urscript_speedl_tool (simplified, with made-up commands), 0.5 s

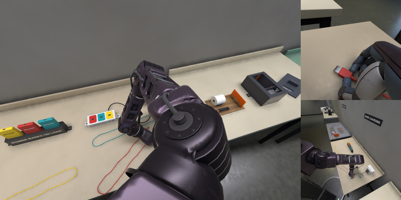R 19 721 307, 26 90 35, 79 1 -61, 4, tips 17 27 90, 15 50 91, 5 37 58, -8 34 52, -17 33 47. Base. Head -61 53. Camera 718, 0 80 60, 100 0 0

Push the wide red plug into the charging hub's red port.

speedl(in_tool([0.016, -0.022, -0.103, 0.13, -0.14, 0.38]), a=5)
rq_move(255)
set_thumb([-0.006, -0.025, 0.018])
set_index([-0.005, 0.021, 0.017])
set_middle([0.000, 0.000, -0.003])
set_ring([0.000, 0.000, -0.005])
set_little([-0.001, 0.002, -0.008])
set_base([0.000, 0.000, 0.000])
set_head([0.00, 0.00])
